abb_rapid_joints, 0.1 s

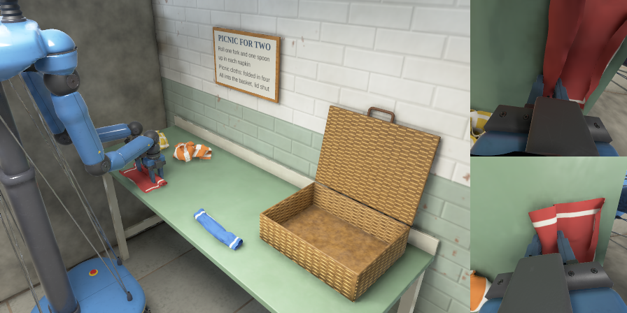R joints -20 4 89 0 -93 110, 436 -85 837, 0 0 -100, -100 0 0, 34. L joints -22 5 88 0 -93 -67, 436 68 837, 0 0 -100, -100 -1 0, 23. Torso joints 775. Base. Camera -270 -1525 1772, 57 67 -47, 75 -66 -3
T_ROB_R: MoveAbsJ [-20.2,3.7,89.4,0.0,-93.2,110.2], vmax, fine, tool0;
T_ROB_R: g_MoveTo 34.4;
T_ROB_L: MoveAbsJ [-22.4,4.5,88.4,0.2,-92.7,-67.1], vmax, fine, tool0;
T_ROB_L: g_MoveTo 23.0;
Set_torso [775.4];
Set_base [0.0,0.0,0.0];

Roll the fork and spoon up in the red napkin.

T_ROB_R: g_MoveTo 32.3;
T_ROB_L: MoveAbsJ [-22.4,4.6,88.4,0.2,-92.7,-67.1], vmax, fine, tool0;
T_ROB_L: g_MoveTo 20.0;
Set_base [0.0,0.2,0.0];
